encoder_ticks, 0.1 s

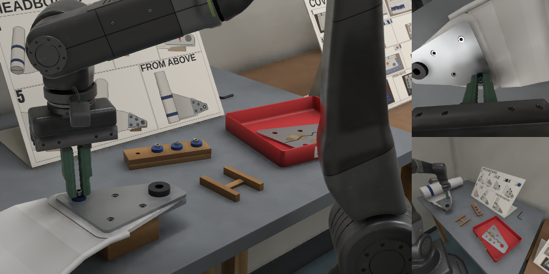R joints -60 18 91 0 71 65, 323 325 74, 0 0 -100, 9 100 0, 9. Torso joints 319. Base. Camera -519 575 530, 81 -43 -40, -47 -88 1
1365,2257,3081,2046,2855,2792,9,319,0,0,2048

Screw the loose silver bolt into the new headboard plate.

1363,2255,3082,2046,2853,3130,0,319,0,0,2048
